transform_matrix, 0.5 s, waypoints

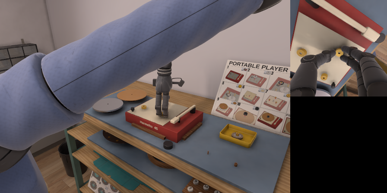R 700 -182 87, -1 1 -100, -91 -42 0, 14, tips 0 -20 176, 15 17 177, -15 15 177. Base. Camera 29 -657 506, 69 61 -39, 65 -76 -3
matrix: 0.421 -0.907 -0.005 0.700 -0.907 -0.421 0.009 -0.182 -0.010 0.001 -1.000 0.087; gripper: 0.014; thumb: 0.000 -0.020 0.176; index: 0.015 0.017 0.177; middle: -0.015 0.015 0.177
base: 0.000 0.000 0.000

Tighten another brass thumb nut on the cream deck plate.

matrix: -0.504 -0.864 -0.006 0.699 -0.864 0.504 0.000 -0.185 0.003 0.005 -1.000 0.087; gripper: 0.000; thumb: 0.000 -0.013 0.173; index: 0.015 0.012 0.176; middle: -0.015 0.013 0.176
